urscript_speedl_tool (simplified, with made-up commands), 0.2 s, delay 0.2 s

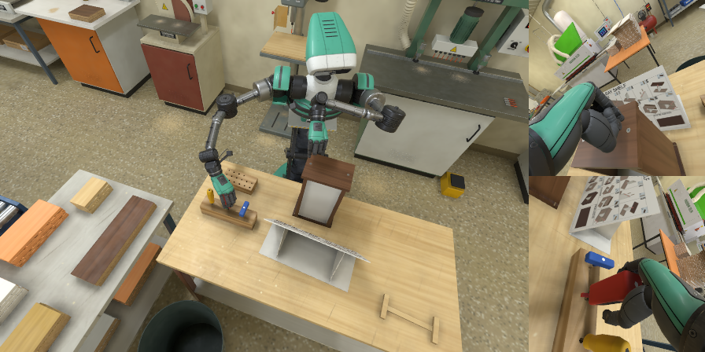R -144 1036 650, -12 98 -14, 71 -1 -70, 57, tips 15 11 124, 21 84 125, 4 83 125, -12 83 121, -28 85 110. L 212 817 730, -2 95 -30, 6 30 95, 0, tips 21 -44 80, 18 -48 125, 6 -43 74, -10 -40 66, -22 -39 60. Base. Camera 1209, 2 80 60, 100 -3 0

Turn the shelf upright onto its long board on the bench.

right: speedl(in_tool([-0.017, 0.001, -0.150, 0.00, 0.00, 0.00]), a=5)
right: rq_move(104)
right: set_thumb([0.000, 0.000, 0.000])
right: set_index([0.000, 0.000, 0.000])
right: set_middle([0.000, 0.000, 0.000])
right: set_ring([0.000, 0.000, 0.000])
right: set_little([0.000, 0.000, 0.000])
left: speedl(in_tool([0.000, 0.000, 0.000, 0.00, 0.00, 0.00]), a=5)
left: rq_move(255)
left: set_thumb([0.000, 0.000, 0.000])
left: set_index([0.000, 0.000, 0.000])
left: set_middle([0.000, 0.000, 0.000])
left: set_ring([0.000, 0.000, 0.000])
left: set_little([0.000, 0.000, 0.000])
set_base([0.000, 0.000, 0.00])
